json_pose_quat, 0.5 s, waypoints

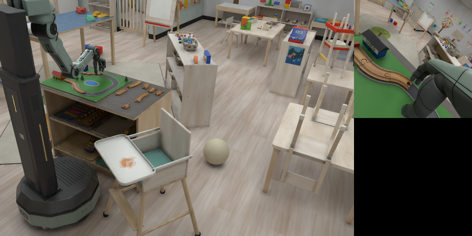R 690 294 60, 0 1 -100, 92 40 1, 70, tips 19 11 149, 31 100 150, 8 100 150, -13 49 80. Base. Camera -896 -1673 1095, 70 49 -51, 60 -79 7
{"arm": {"position": [0.690, 0.294, 0.060], "rotation": [0.002, -0.548, -0.836, -0.005], "gripper": 0.070, "thumb": [0.019, 0.011, 0.149], "index": [0.031, 0.100, 0.150], "middle": [0.008, 0.100, 0.150], "ring": [-0.013, 0.049, 0.080]}, "base": [0.000, 0.000, 0.000]}

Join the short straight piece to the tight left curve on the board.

{"arm": {"position": [0.618, 0.110, 0.062], "rotation": [0.000, -0.768, -0.641, -0.001], "gripper": 0.069, "thumb": [0.020, 0.011, 0.149]}}
